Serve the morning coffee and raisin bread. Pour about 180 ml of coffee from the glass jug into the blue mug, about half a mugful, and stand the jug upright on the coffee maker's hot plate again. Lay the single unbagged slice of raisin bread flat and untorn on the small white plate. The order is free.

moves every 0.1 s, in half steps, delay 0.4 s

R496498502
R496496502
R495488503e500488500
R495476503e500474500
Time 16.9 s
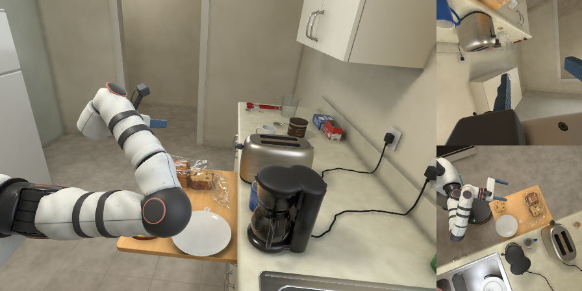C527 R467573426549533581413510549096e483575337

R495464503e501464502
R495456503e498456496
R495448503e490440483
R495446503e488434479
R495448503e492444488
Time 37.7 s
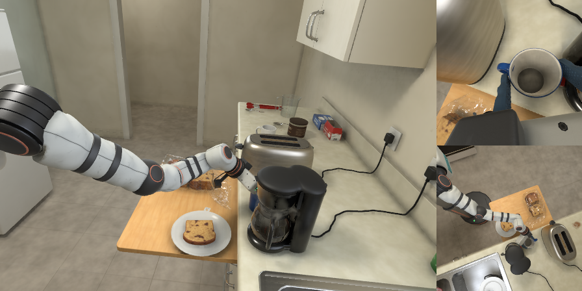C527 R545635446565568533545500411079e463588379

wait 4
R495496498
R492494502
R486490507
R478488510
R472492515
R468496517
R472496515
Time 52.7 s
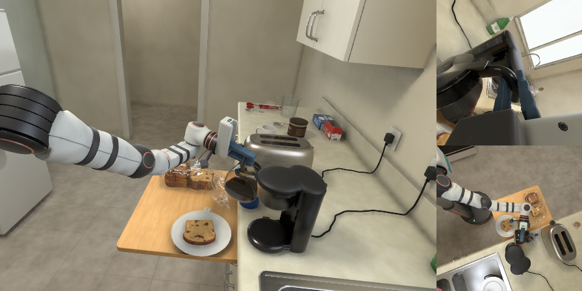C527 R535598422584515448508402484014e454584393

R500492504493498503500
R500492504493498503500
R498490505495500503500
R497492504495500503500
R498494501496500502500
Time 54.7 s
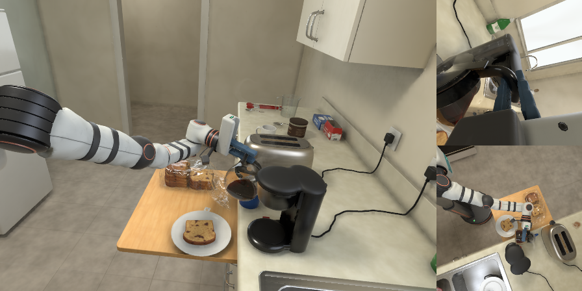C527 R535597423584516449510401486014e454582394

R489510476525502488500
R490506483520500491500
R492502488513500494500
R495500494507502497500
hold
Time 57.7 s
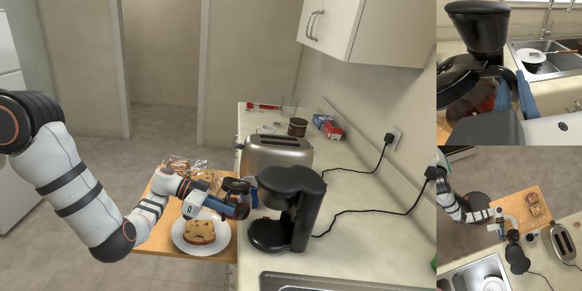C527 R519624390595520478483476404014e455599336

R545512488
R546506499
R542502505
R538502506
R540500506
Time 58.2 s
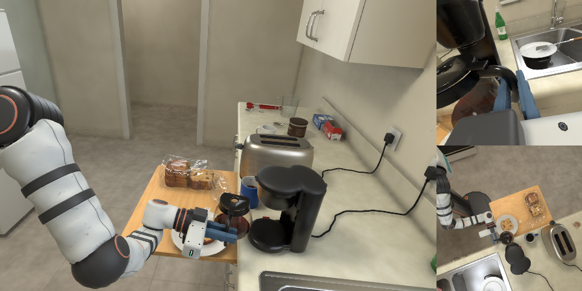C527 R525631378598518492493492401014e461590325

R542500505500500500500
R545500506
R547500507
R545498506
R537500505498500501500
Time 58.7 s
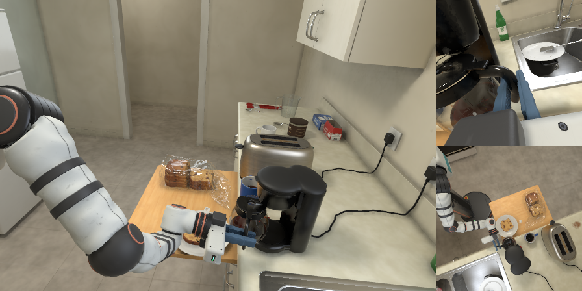C527 R537632379598518492493492401014e465588330

R529500504
R519500502
R512500501497500499500
R505500502
hold
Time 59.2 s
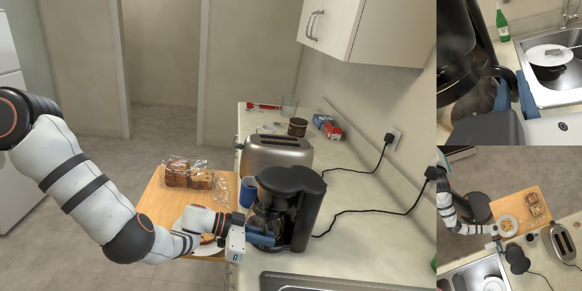C527 R549633380598519492494492401014e467588334

hold
R500500500498502501522
hold
hold
hold
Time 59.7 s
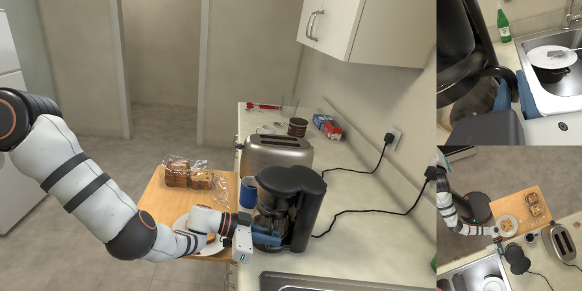C527 R552633380598519493494491401014e468588336

hold
R496496502
R495496503
R494496505
R484498508
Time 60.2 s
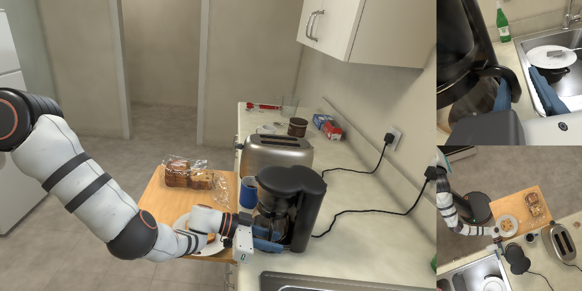C527 R552633380598519492494491401036e468588336

R463494511
R443490511
R423488510499500498500
R413488507
R426490506
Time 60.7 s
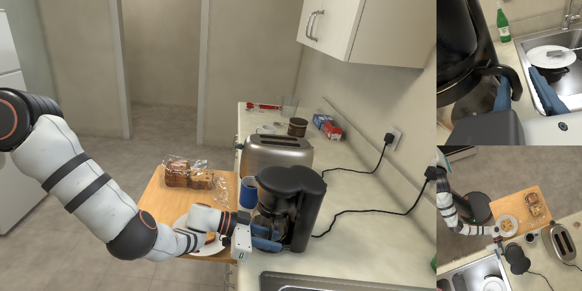C527 R550633381598519492493491401036e468589336

R449494504
R475498503
hold
hold
hold
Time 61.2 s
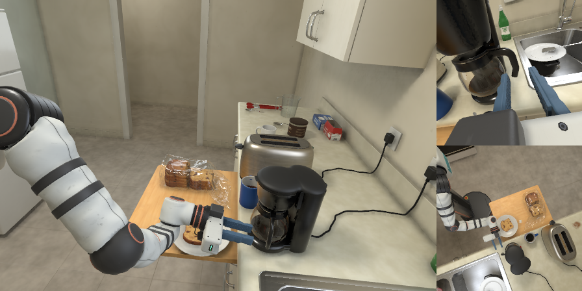C527 R530630383598519492493490401036e462591330

hold
hold
R497500504
R498502505
hold
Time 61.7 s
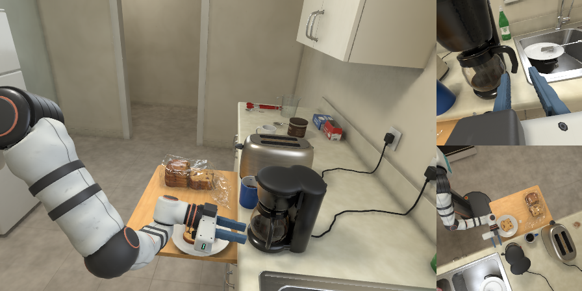C527 R529630384598519492493490401036e461592329

R497498504
hold
hold
hold
hold
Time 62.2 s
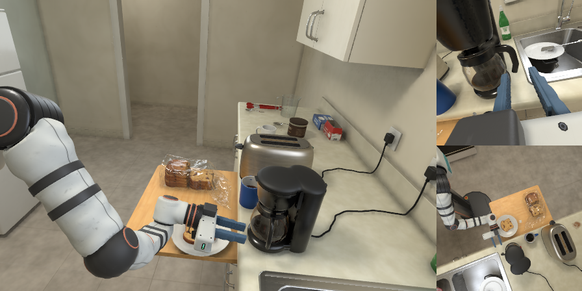C527 R528630384598519492493490401036e461592330

hold
hold
hold
hold
R498500501
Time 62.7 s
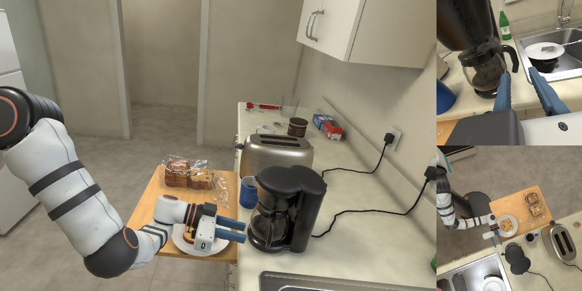C527 R528630384598519492493490401036e461592330

hold
hold
hold
hold
hold
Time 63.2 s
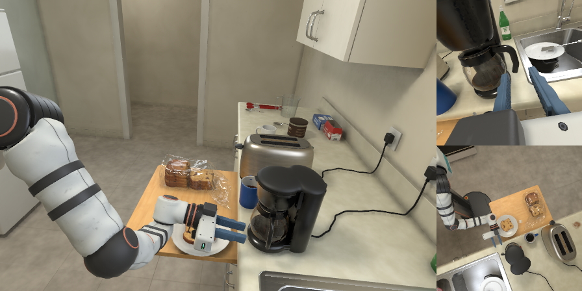C527 R528630384598518492493490401036e461592330

hold
hold
hold
hold
hold
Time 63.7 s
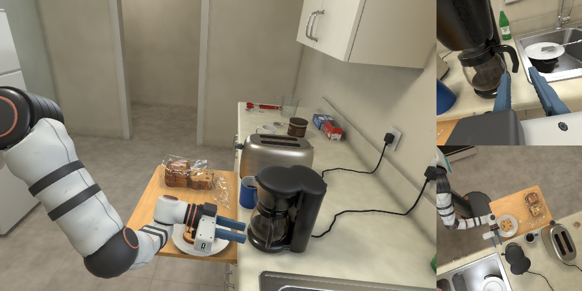C527 R528630384598518492493490401036e461592330

done
